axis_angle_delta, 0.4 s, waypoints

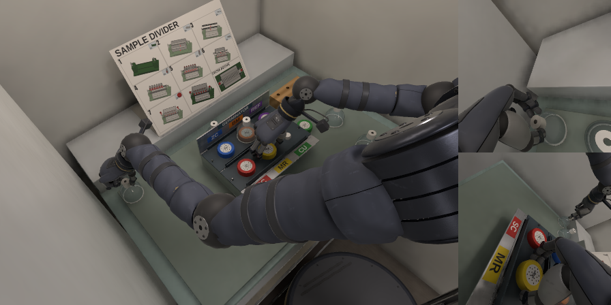R 482 123 98, 16 0 -99, -5 100 -1, 54, tips 15 11 125, 24 80 126, 6 81 126, -10 42 56, -22 42 51. L 605 544 89, 0 0 -100, -61 -79 0, 25, tips 15 -27 124, 24 -66 125, 6 -67 125, -10 -40 66, -21 -39 59. Base. Camera 18 456 836, 55 -24 -80, -48 -88 -6

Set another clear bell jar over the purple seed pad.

right position: 0.7 -2.1 4.1; rotation: 0.00 -0.01 -1.00 5.3; gripper: 6.9; thumb: 0.0 -0.6 0.0; index: 0.0 0.8 0.0; middle: 0.0 0.8 0.0; ring: 0.0 -0.1 0.6; little: 0.0 -0.1 0.3
left position: -0.1 0.0 -0.6; rotation: 0.56 -0.81 0.17 0.1; gripper: 1.5; thumb: 0.0 -0.1 0.0; index: 0.0 0.8 0.0; middle: 0.0 0.7 0.0; ring: 0.0 0.0 -0.1; little: 0.0 0.0 0.0
base: 0.0 0.0 0.0
